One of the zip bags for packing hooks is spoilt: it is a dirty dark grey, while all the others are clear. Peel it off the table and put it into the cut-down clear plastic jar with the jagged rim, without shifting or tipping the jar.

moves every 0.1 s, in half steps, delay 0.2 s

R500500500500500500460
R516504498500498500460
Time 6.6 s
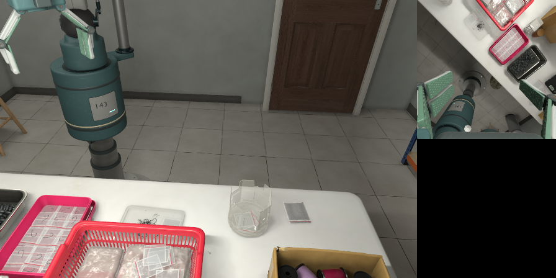C535 R401578438500600500426500433164e363442581

R543510495500494500460
R572516490500490500500
R592522488500486498500
R602526485500486498460
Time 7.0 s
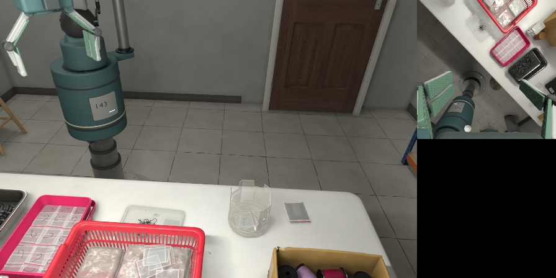C535 R407580437499600500428499431164e364442579

R604526485500486498460
R604526485500486496460
R604526487501486494460
R604528487501486494460
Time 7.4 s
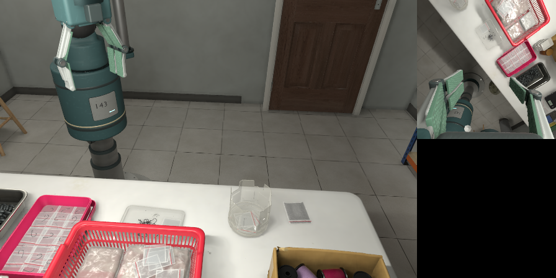C535 R430585434498600500435498424115e369443567

R604528485500486496463
R602528483500486496500
R602530485500484496500
R602532485500484496500
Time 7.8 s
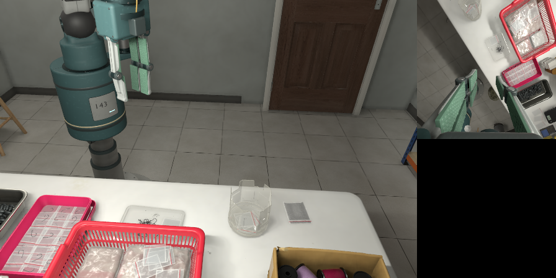C535 R453591431498600500444499417048e379446555

R604532485500486496500
R602532485498486496500
R602532485498486496500
R602534485500486496500
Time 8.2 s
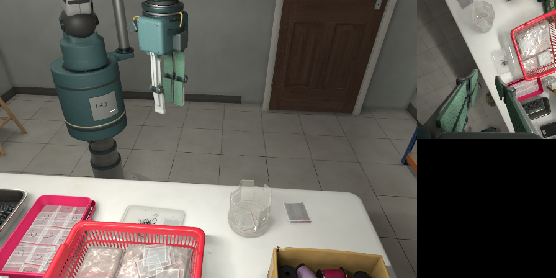C535 R475598428498600500454499411048e391451544

R600536485500486496500
R600538485500486496500
R600538485498486496500
R600540485498486496500
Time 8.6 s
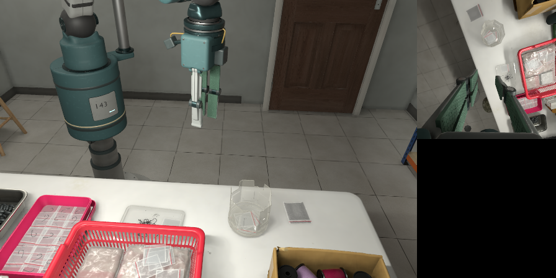C535 R498606425498600500464500407048e405458533

R600540487500486496500
R598544484500486496500
R596546484498486496500
R596550486498486496500
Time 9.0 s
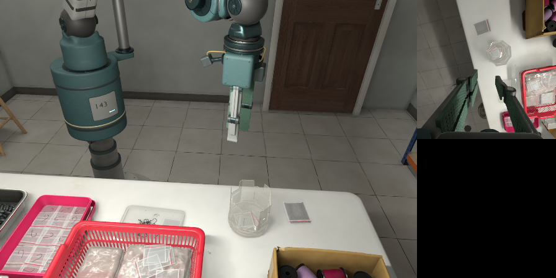C535 R520615422498600501474500404048e420468525

R594552486498486496500
R592556486498486496500
R590558486500486496500
R586566485500486496500
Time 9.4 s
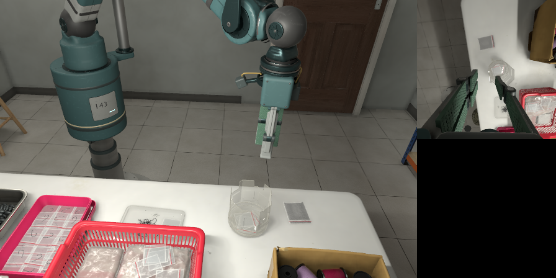C535 R541626420498600500484500401048e434480517

R578572486498486496500
R570580489498486496500
R559586490498486498500
R541580492498486498500
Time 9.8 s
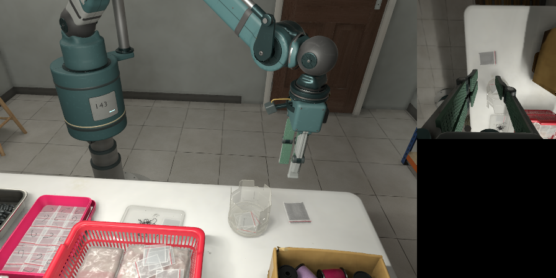C535 R559641417499600501495501400048e449496510

R521564496498488496500
R506540499
R502518500500498498500
hold
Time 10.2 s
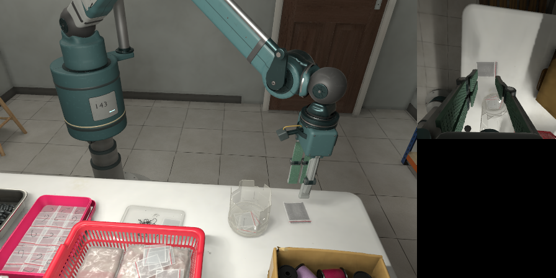C535 R566657416499600500505500400048e457509506

hold
hold
hold
R502520498
R504544498
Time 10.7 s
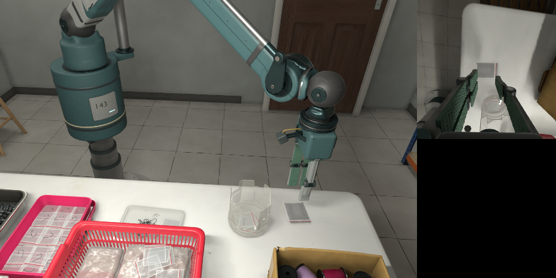C535 R567658416500600500505500400048e458510505

R506558499
R506558499
R504554498
R502544500
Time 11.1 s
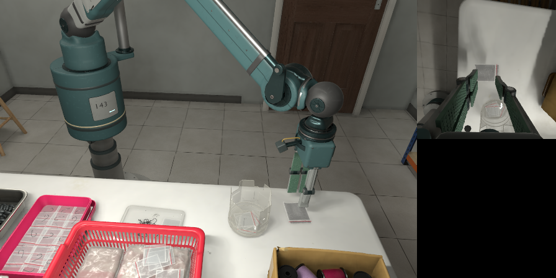C535 R567666416500600500505500400048e460514503

R500528500
R500518500
R500514500
R500514500
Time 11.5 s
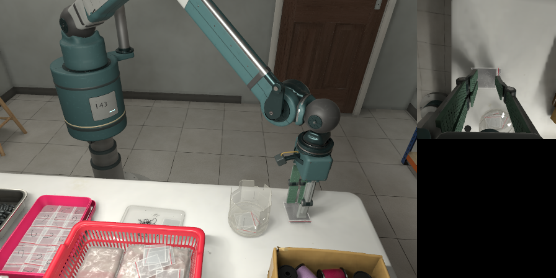C535 R568676415500600500505500400048e463520501

R500508500
hold
hold
hold
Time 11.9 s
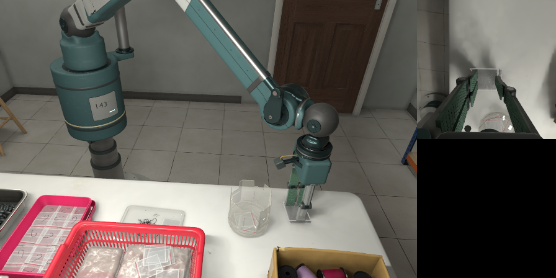C535 R568679415500600500505500400048e463522501

R500502500
hold
R500502500
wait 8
R500502500500500500490
R500502500500500500490
R500502500500500500490
hold
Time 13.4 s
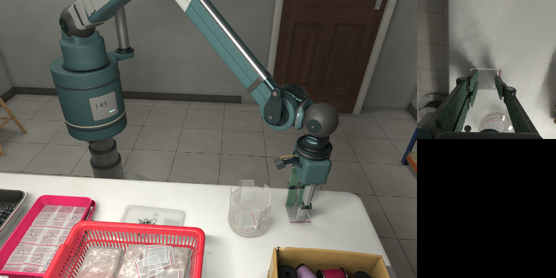C535 R568679415500600500505500400048e464522501

hold
R500502500500500500490
R500502500500500500490
R500502500500500500490
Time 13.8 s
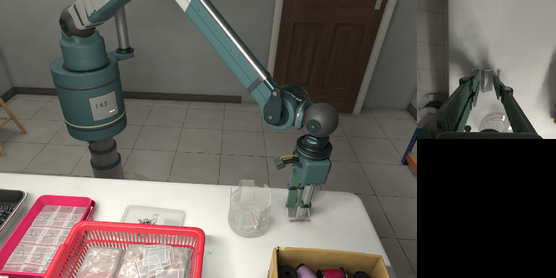C535 R568679415500600500505500400034e464522501

R500502500500500500490
R500502500500500500490
R500502500502500500491
R500500500502500500496
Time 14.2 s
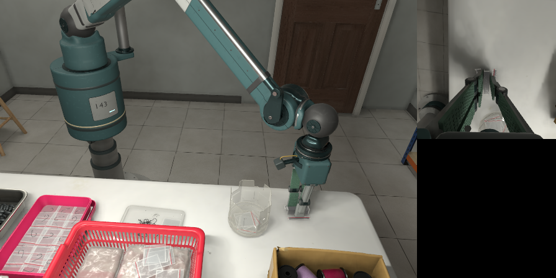C535 R568679415500600500505500400014e464522501

R500500500500500500500
hold
hold
hold
